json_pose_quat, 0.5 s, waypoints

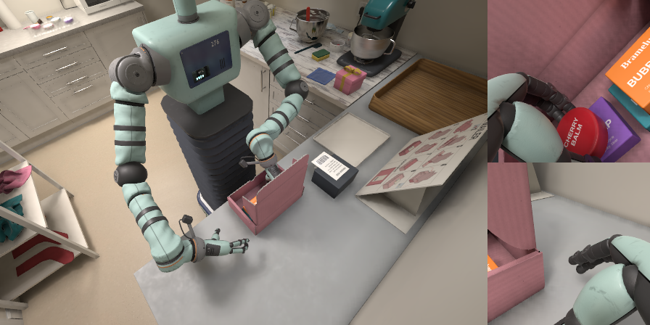R 478 -273 974, -28 63 -73, 90 44 3, 81, tips 13 -10 103, 18 89 104, 3 89 105. L 438 -39 940, 0 0 -100, -100 2 0, 48, tips 13 -8 104, 18 -69 105, 3 -68 105. Base. Camera 721 -366 1676, -50 35 -79, 65 76 -7
{"right": {"position": [0.478, -0.273, 0.974], "rotation": [0.304, -0.488, -0.791, -0.208], "gripper": 0.081, "thumb": [0.013, -0.010, 0.103], "index": [0.018, 0.089, 0.104], "middle": [0.003, 0.089, 0.105]}, "left": {"position": [0.438, -0.039, 0.940], "rotation": [0.001, -0.699, 0.715, 0.000], "gripper": 0.048, "thumb": [0.013, -0.008, 0.104], "index": [0.018, -0.069, 0.105], "middle": [0.003, -0.068, 0.105]}, "base": [0.000, 0.000, 0.000]}

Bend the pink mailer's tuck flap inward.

{"right": {"position": [0.479, -0.273, 0.974]}, "left": {"position": [0.438, -0.038, 0.939], "rotation": [0.000, -0.700, 0.715, 0.001], "gripper": 0.064, "thumb": [0.013, -0.001, 0.104], "index": [0.018, -0.078, 0.105], "middle": [0.003, -0.077, 0.105]}}
